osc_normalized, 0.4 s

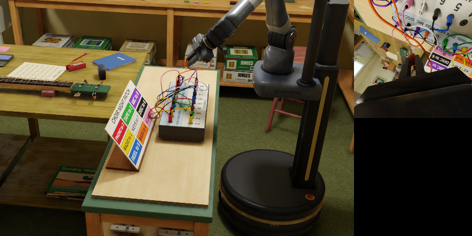R 483 348 244, 63 -19 -75, -36 78 -51, 14. Base. Camera 362 2149 998, 8 -87 -49, -99 -10 2

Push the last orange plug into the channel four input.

[-0.196, 0.435, -0.281, 0.626, -0.053, -0.213, 1.00, 0.000, 0.000, 0.000]
